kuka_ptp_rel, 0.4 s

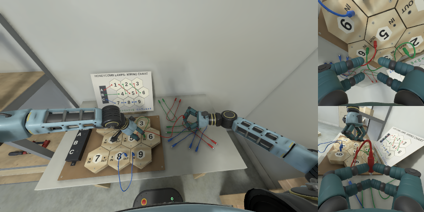R joints 16 65 -40 102 146 -44 -25, 457 -162 187, 28 92 -26, 93 -20 30, 5, tips 19 -10 108, 19 11 108, -19 5 107, -19 -5 107. L joints 91 47 -112 120 -111 53 123, 430 92 141, 22 -26 -94, 73 68 -2, 24, tips 19 20 109, 19 -20 109, -19 -20 109, -19 20 109. Torso joints 772. Base. Head -5 48. Camera 132 -7 670, 67 -6 -74, -9 -100 0

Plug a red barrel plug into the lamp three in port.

R: PTP_REL {A1 0.10, A2 0.15, A3 0.02, A4 0.20, A5 -0.01, A6 0.07, A7 0.23}
R: GRIP(0.0)
L: PTP_REL {A1 5.41, A2 -11.97, A3 6.91, A4 -0.57, A5 2.66, A6 1.40, A7 6.53}
L: GRIP(23.6)
SET_torso({t1 -1.5})
